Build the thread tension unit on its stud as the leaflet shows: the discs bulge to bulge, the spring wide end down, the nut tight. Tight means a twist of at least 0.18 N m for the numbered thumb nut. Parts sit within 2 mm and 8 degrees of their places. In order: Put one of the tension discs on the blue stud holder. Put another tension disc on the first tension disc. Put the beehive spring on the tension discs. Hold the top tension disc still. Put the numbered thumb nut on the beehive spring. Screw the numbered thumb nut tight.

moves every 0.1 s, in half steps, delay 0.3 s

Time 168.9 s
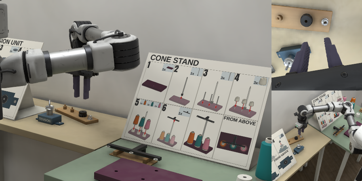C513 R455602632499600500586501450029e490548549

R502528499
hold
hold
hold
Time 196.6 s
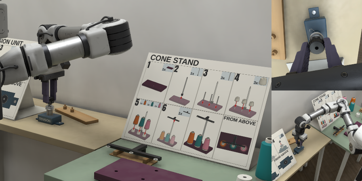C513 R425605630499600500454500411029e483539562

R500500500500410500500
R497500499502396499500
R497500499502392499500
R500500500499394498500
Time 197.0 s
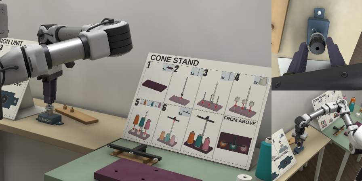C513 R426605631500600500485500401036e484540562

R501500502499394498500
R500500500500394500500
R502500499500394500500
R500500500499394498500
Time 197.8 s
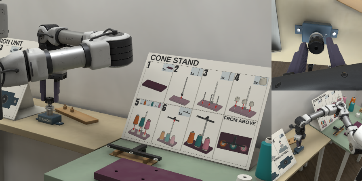C513 R425605630500600500599500487036e485548563

R500502500500504500500
R502502499500558500500
R502502499500592500500
R500502500500606500500e498492501
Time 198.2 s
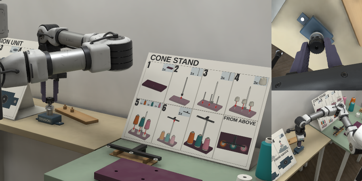C513 R425605630500600500593500538029e485550564

R500502500500608500500
R503502501500608500500
R503502501500608500500
R503502501501608502500
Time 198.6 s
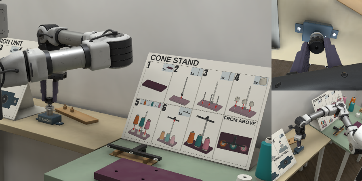C513 R425605630500600500596500473028e485549563

R503500501501608502500
R503500501500606500500
R503500501500606500500
R503500501500608500500
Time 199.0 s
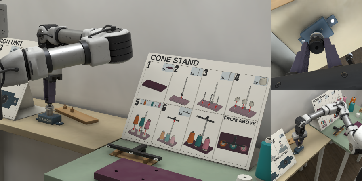C513 R425605630500600500548500412028e484545563

R503500501500598500510
R503500501500552500507
R503500501500496500500
R500500500500444500500
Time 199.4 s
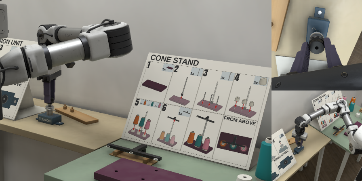C513 R425605630500600500471500404028e484541563

R500500500500410500500
R500500500499396498500
R500500500499394498500
R497500499500394500500
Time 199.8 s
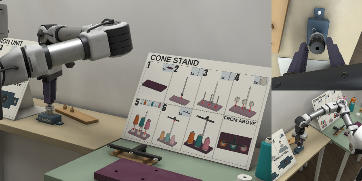C513 R426605630500600500485500401035e484540562

R500502500500394500500
R502502499500394500500
R500500500500394500500
R500500500502392499500
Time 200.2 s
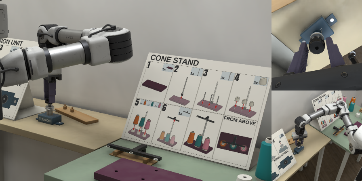C513 R425605630500600500560500420035e484545563

R500500500501392497500
R500500500499394498500
R498500501500404500482
R500500500500450500500
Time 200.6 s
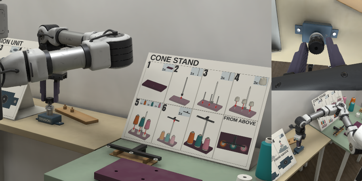C513 R426605630500600500599500487035e485548563

R500500500500504500500
R500500500500556500500
R503500501500590500500
R503500501500606500500
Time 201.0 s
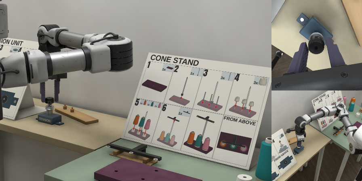C513 R425605631500600500593500537032e485551563

R501500502500608500500
R501500502500608500500e501492497
R503500501500608500500
R503500501500608500500
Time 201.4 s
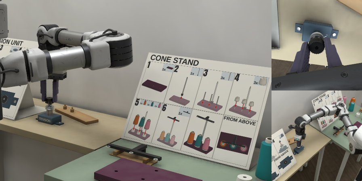C513 R425605630500600500596500473029e485548563

R503500501500608500500
R503500501500608500500
R503500501500608500500
R503500501500608500500
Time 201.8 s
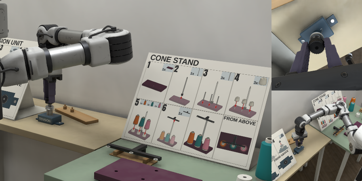C513 R425605630500600500548500412029e484546563

R503500501500600500500
R503500501500564500500
hold
hold
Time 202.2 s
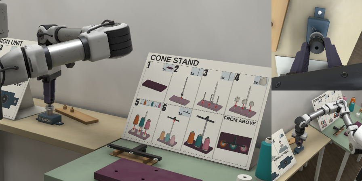C513 R425605630500600500472500404029e484541563

hold
R503500501502490499510
R503500501502472499507
R503500501500440500500
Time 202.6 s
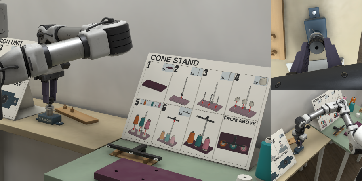C513 R425605630500600500454500411029e483540563

R503500501499410498500
R503500501501396497500
R503500501502392499500
R503500501500392500500
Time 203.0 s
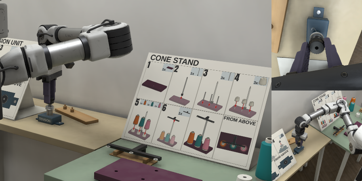C513 R425605630499600500484500401029e484541563

R500500500500392500500
R499500498499392498500
R500502500501392497500
R500500500502394499500
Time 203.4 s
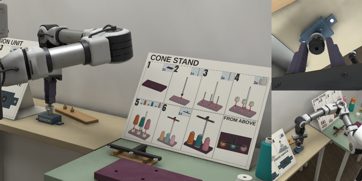C513 R426605631500600500560500420036e484545563

R500500500500394500500
R500500500500394500500
R500500500499402498481
R500500500499450498500
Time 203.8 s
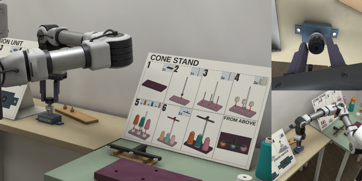C513 R426605630500600500599500487036e485548563

R500500500500506500500
R500500500500556500500
R500500500500590500500
R501500502500604500500
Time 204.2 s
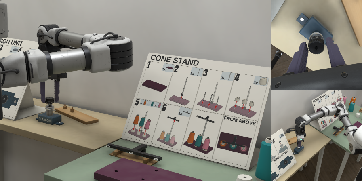C513 R425605631500600500593500537036e485551564

R501500502500606500500e501494497
R503500501501606502500
R503500501501608502500
R503500501500608500500
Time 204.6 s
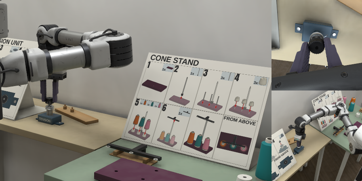C513 R425605630500600500596500473029e485548563

R503500501500606500500
R503500501500606500500
R503500501502608499500
R503500501502608499500
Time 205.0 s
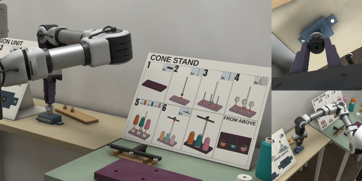C513 R425605630500600500548500412029e484546563

R503500501500598500510
R503500501500550500507
R503500501502494499500
R503500501502444499500
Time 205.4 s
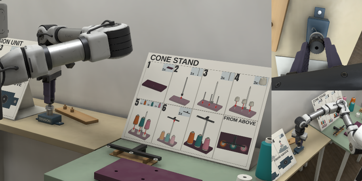C513 R425605630500600500471500404029e484542563

R500500500500410500500
R499500498499396498500
R500500500499392498500
R500500500500392500500
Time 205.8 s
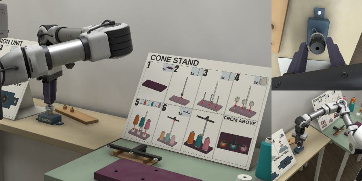C513 R426605631500600500484500401036e484541562

R500500500500394500500
R500500500500394500500
R500500500500394500500
R500500500502394499500
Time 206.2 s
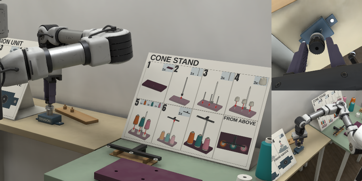C513 R426605631500600500560500420036e484545563

R500502500501394497500
R500500500499394498500
R500500500500402500481
R500500500500448500500
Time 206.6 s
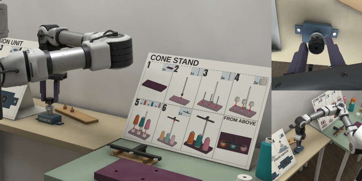C513 R425605630500600500599500487036e485549563

R500500500500504500500
R500500500500556500500
R500502500500590500500
R502500499500606500500
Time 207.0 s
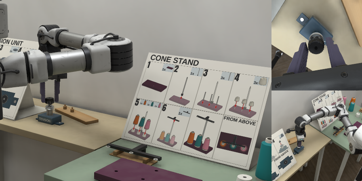C513 R425605631500600500593500538036e485551563

R502500499500608500500
R502500499500608500500
R502500499500606500500e499490498
R500500500501606502500
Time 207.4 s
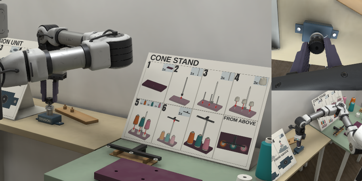C513 R425605631500600500596500473028e485549563

R500500500501606502500
R500500500501608502500
R502500499500608500500
R502500499500606500500
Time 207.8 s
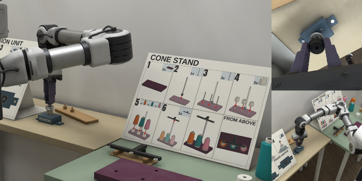C513 R425605630500600500548500412028e484546563

R500500500500598500500
R501500502500562500500
R501500502500522500500
R501500502500504500500
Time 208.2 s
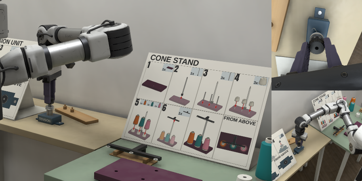C513 R425606630500600500471500404028e484541563

hold
hold
R501500502500488500510
R501500502500470500507
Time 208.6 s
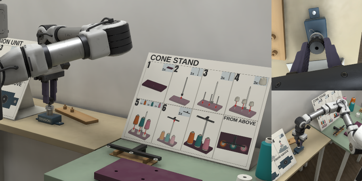C513 R425606630500600500454500411028e483540563

R501500502500438500500
R501500502500408500500
R500500500500394500500
R500500500500392500500
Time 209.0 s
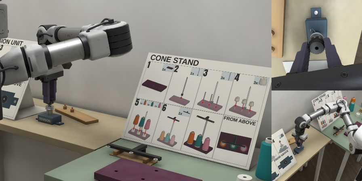C513 R425606630500600500468500405028e483540563

R500500500500392500500
R501500502500392500500
R500502500500394500500
R500502500500394500500
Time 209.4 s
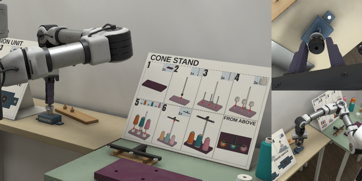C513 R425606630500600500543500410035e484544563

R500500500501394497500
R500500500501394497500
R500500500500394500500
R500500500500402500482
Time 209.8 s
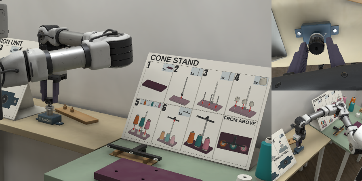C513 R426606631500600500595500468035e485548563

hold
R499500498500504500500
R500500500500558500500
R502500499500592500500
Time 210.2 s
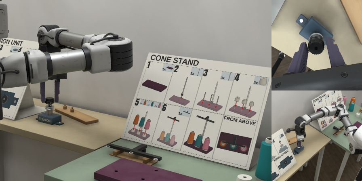C513 R425606631500600500592500538035e485551563

R502500499500604500500
R502500499498606501500e498490501
R500500500498608501500
R500500500500608500500
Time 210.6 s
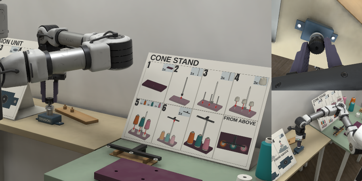C513 R425606630500600501600500493029e485550563

R502500499500606500500
R503500501501606502500
R503500501501608502500
R503500501500608500500
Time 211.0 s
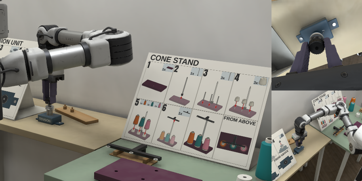C513 R425606630500600500564500423029e484547563

R503500501500606500500
R503500501500596500510
R503500501500552500507
R503500501499496498500
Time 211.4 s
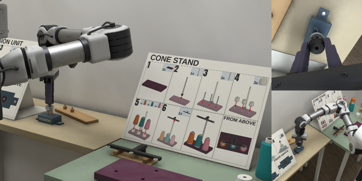C513 R425606630499600500490500401029e484543563

R500500500499444498500
R497500499500410500500
R500500500500396500500
R500500500500392500500
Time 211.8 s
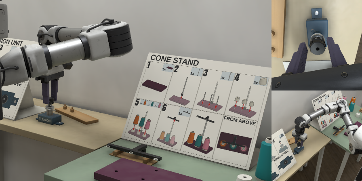C513 R426606631500600500468500405039e484540562

R500500500500392500500
R500500500502394499500
R500500500501394497500
R500500500499394498500
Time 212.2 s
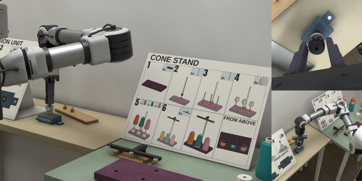C513 R425606630499600500543500410036e484544563

R500500500500394500500
R500500500500394500500
R500500500499394498500
R500500500499402498481
